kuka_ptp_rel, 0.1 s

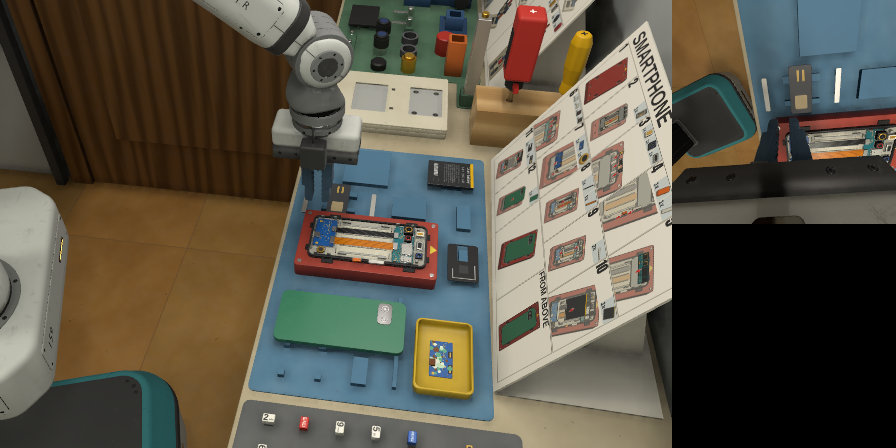R joints -8 25 110 0 45 -62, 548 69 54, 0 0 -100, 94 -33 0, 13. Torso joints 355. Base. Camera 428 -581 681, 15 67 -72, 98 -20 2

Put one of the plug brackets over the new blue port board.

PTP_REL {A1 -1.16, A2 0.57, A3 0.60, A4 -0.02, A5 -1.18, A6 1.17}
